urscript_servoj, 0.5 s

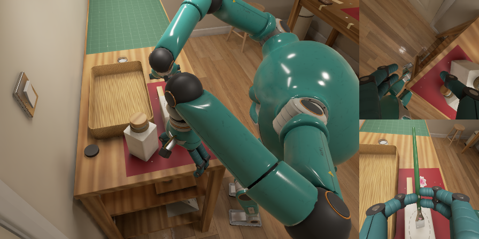R joints 151 23 -110 76 -67 109 50, 501 -50 979, 7 -67 -74, -95 -27 16, 2, tips 0 -11 130, 12 8 130, -12 8 130. L joints 137 106 -83 118 -64 104 14, 390 353 1016, 0 0 -100, 87 -49 0, 85, tips 0 52 145, 12 -50 146, -12 -51 147. Torso joints 364. Base. Camera 359 691 1542, 8 -67 -74, -99 -12 0
servoj([2.6384, 0.3964, -1.9273, 1.3234, -1.1655, 1.8939, 0.8685]) # right
rq_move(250) # right
set_thumb([0.000, -0.011, 0.130]) # right
set_index([0.012, 0.008, 0.130]) # right
set_middle([-0.012, 0.008, 0.130]) # right
servoj([2.3932, 1.8564, -1.4432, 2.0618, -1.1157, 1.8077, 0.2482]) # left
rq_move(83) # left
set_thumb([0.000, 0.052, 0.145]) # left
set_index([0.012, -0.050, 0.146]) # left
set_middle([-0.012, -0.051, 0.147]) # left
set_torso([0.364])
set_base([0.000, 0.000, 0.0000])

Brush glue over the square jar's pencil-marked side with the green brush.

servoj([2.6190, 0.2222, -1.9800, 1.1293, -1.1118, 1.8750, 0.8168]) # right
rq_move(254) # right
set_thumb([0.000, 0.004, 0.119]) # right
set_index([0.012, -0.006, 0.121]) # right
set_middle([-0.012, -0.003, 0.124]) # right
servoj([2.3900, 1.8558, -1.4457, 2.0629, -1.1175, 1.8039, 0.2477]) # left
set_index([0.012, -0.051, 0.146]) # left
set_middle([-0.012, -0.051, 0.146]) # left
set_torso([0.365])
